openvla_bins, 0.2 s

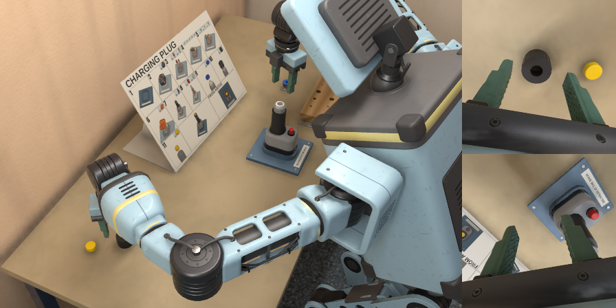R 147 -199 1460, -1 70 71, 62 56 -55, 52. L -267 186 1263, -1 70 72, -99 9 -10, 62. Base. Camera 1091, 0 -70 -71

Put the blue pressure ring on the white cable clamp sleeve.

134 113 160 128 129 127 120 128 128 128 128 128 128 143 128 128 128
